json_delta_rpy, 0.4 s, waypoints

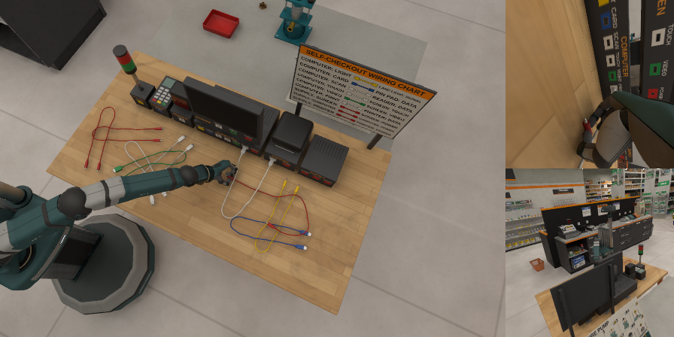R 618 596 851, 60 -3 -80, 6 100 1, 2, tips 17 32 106, 19 55 107, 6 43 72. Base. Camera 864 254 2088, -14 32 -94, 91 41 0

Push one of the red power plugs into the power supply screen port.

{"arm": {"position": {"x": 0.5, "y": -1.0, "z": -6.8}, "rotation": {"roll": -0.4, "pitch": 0.1, "yaw": -0.2}, "grip": 0.00, "thumb": {"thumb_x": 1.0, "thumb_y": 8.4, "thumb_z": -3.8}, "index": {"index_x": 1.8, "index_y": -9.8, "index_z": -4.7}, "middle": {"middle_x": 0.0, "middle_y": 0.0, "middle_z": -3.9}}}
